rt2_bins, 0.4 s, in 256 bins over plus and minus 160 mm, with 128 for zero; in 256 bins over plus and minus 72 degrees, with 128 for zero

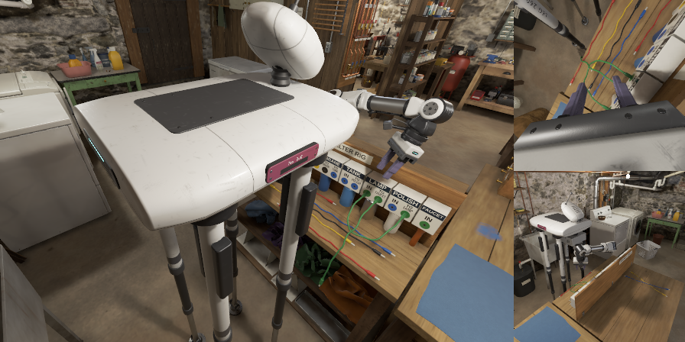R 464 -236 1175, -25 21 -94, 73 68 -4, 48. Base. Camera -295 -421 1625, 56 59 -59, 75 -67 4

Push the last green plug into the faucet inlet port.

0 63 93 127 135 135 101 143 128 128 128
